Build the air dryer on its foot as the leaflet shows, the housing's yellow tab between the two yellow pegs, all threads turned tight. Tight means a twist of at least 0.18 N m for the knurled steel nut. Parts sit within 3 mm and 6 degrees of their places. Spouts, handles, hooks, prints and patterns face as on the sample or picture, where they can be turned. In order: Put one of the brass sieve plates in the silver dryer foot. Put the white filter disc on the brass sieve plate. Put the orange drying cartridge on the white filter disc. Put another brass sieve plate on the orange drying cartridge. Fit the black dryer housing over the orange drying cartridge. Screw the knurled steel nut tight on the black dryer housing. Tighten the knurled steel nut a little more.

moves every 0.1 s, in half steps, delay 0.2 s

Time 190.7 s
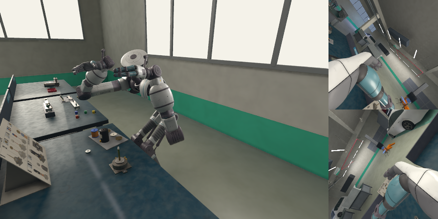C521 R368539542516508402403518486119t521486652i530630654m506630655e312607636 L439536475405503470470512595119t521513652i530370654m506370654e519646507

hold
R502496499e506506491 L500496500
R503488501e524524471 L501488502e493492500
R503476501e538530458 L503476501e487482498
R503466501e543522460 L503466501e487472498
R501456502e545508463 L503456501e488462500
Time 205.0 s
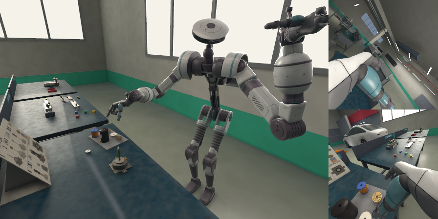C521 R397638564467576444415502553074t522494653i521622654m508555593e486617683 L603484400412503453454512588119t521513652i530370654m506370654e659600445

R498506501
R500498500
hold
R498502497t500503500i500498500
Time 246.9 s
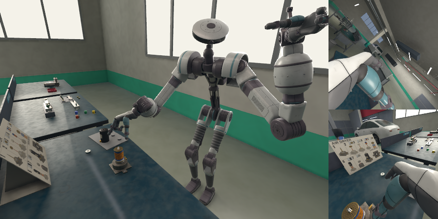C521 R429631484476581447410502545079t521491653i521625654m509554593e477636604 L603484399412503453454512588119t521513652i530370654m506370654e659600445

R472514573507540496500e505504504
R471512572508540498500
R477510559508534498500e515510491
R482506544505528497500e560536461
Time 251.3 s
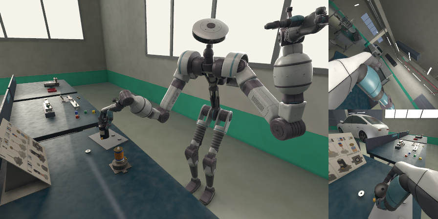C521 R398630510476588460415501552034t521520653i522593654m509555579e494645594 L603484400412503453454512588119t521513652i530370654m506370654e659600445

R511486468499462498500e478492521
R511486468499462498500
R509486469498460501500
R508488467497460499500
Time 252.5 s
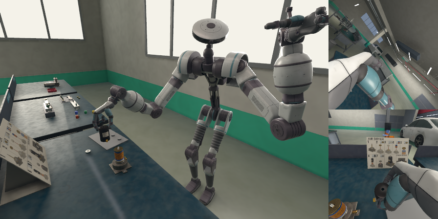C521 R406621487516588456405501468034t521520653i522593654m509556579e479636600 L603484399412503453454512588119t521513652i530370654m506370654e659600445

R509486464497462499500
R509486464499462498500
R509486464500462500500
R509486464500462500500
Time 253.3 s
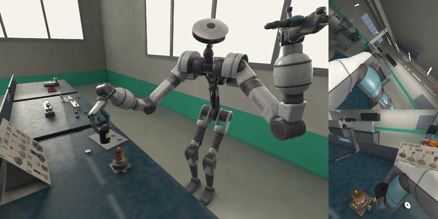C521 R412616472538588472439501421034t521520653i522593654m509556579e466623591 L603484399412503453454512588119t521513652i530370654m506370654e659600445

R510486463500460500500
R510486463498462501500
R511486465500462500500
R512490469500462500500
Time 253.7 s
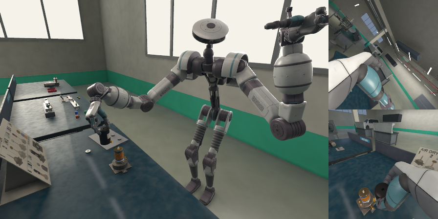C521 R414613465544588484464501407034t521520653i522593654m509556579e461614581 L603484399412503453454512588119t521513652i530370654m506370654e659600445

R510488470500462500500
R511492472500462500500
R511490472500464500500
R520488467500466500500
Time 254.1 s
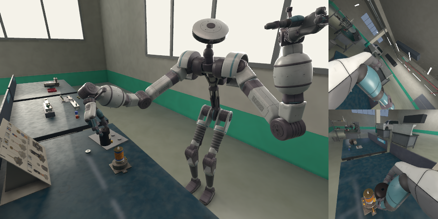C521 R417611459547588498492501400034t521520653i522593654m509556579e458603569 L603484399412503453454512588119t521513652i530370654m506370654e659600445

R527486460500466500500
R532490464500466500500
R528494473500470500500
R517498485500482500500
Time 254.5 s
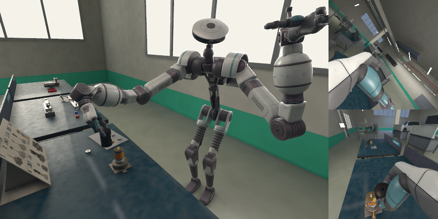C521 R422609452546588510519501402034t521520653i522593654m509556579e457589556 L603484399412503453454512588119t521513652i530370654m506370654e659600445

hold
hold
hold
R518500506498498501500
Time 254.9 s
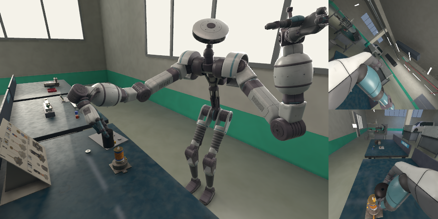C521 R425609449545588515530501405034t521520653i522593654m509556579e459581549 L603484399412503453454512588119t521513652i530370654m506370654e659600445

R537500510
R548506513
R545508512
R534518510
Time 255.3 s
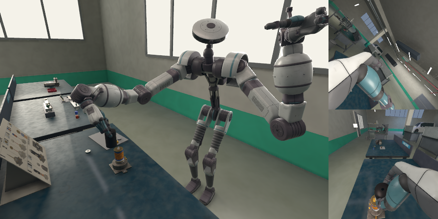C521 R429609451544589515531501405034t521520653i522593654m509556579e459587551 L603484399412503453454512588119t521513652i530370654m506370654e659600445

R520524506
R508526502
R503524501
R500524500
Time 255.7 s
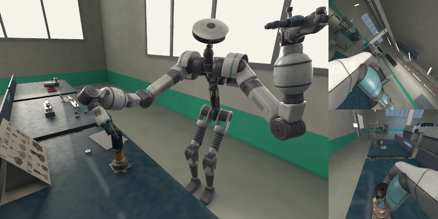C521 R436613453544589515531500405034t521520653i522593654m509556579e462596556 L603484399412503453454512588119t521513652i530370654m506370654e659600445

R500530500
R500542500
R500556500
R500558500
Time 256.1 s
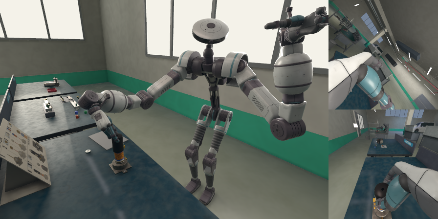C521 R436619452545588515531500405034t521520653i522593654m509556579e463598556 L603484399412503453454512588119t521513652i530370654m506370654e659600445

R500552500
R500540500500494500500t502520497
R501528497500488500500
R501518497501488502500e494480490
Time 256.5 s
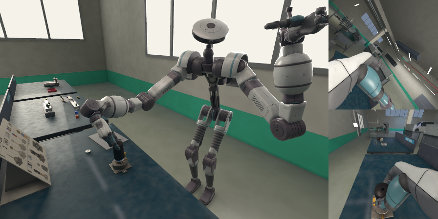C521 R436631452545588515531500405034t521520653i522594655m509556579e465602557 L603484399412503453454512588119t521513652i530370654m506370654e659600445

R500518500501496502500e490490504
R498508504500514500500e489518532
R499504505500528500500e495542550
R499506505500522500500
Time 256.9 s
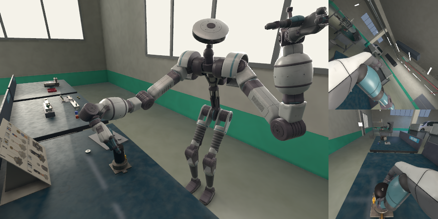C521 R436635452544588518536501407034t522520653i522594655m509556579e464599555 L603484399412503453454512588119t521513652i530370654m506370654e659600445

R499504503
R498510501500494500500
R500512500500488500500
R500512500500490500500
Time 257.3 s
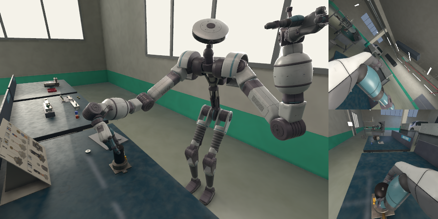C521 R436636452545588512525501403034t522521653i522594655m509556579e464605561 L603484400412503453454512588119t521513652i530370654m506370654e659600445

hold
hold
hold
Rt501514498i502484498
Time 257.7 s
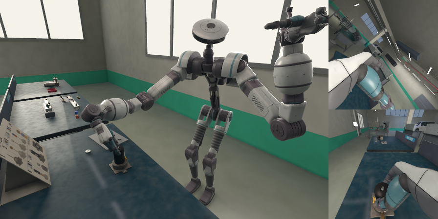C521 R436637452544588515531500405034t523521653i522594655m509556579e464602559 L603484399412503453454512588119t521513652i530370654m506370654e659600445

Rt500505500i500495500
Rt500499500i500501500
hold
Rt500499500
Rt500499500i501500500
Rt500497500i500502500
Rt500494500i500506500m500499504
Rt499491500i499511500m500498508
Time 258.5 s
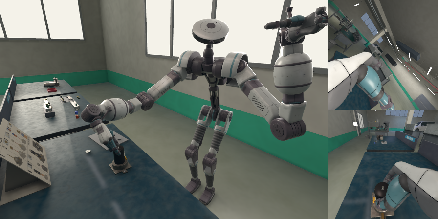C521 R436637452544588515531501405037t522518653i522597655m509556579e464602559 L603484399412503453454512588119t521513652i530370654m506370654e659600445

Rt499492500m500498509
Ri500505500m500500508
Ri500501500m500501506
Rm500501504
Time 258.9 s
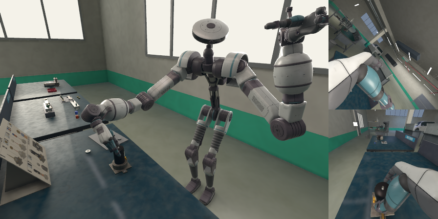C521 R436638452544588515531501405050t522510653i521607655m509553587e464602559 L603484399412503453454512588119t521513652i530370654m506370654e659600445

Rm500500503
R497496499
R485484498499504503500
R470472497499508505500
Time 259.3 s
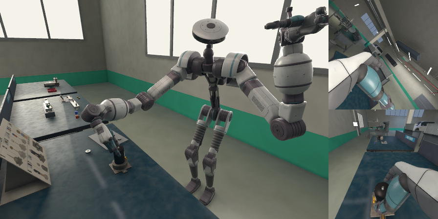C521 R436637452544588515531501405052t521509653i521607655m509554592e464602559 L603484399412503453454512588119t521513652i530370654m506370654e659600445

R455470504499510505500
R446478512497512507500
R444490523498520513500
R446504531500526516500
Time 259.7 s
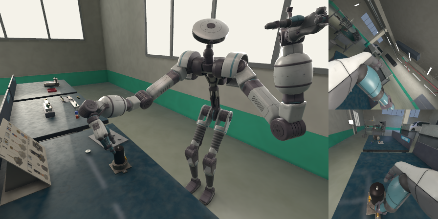C521 R429632452542590512525501403052t521509653i521607655m509554593e461599559 L603484399412503453454512588119t521513652i530370654m506370654e659600445

R441516541500528516500
R430524547500526516500
R425528553500526519500
R423530554500528519500
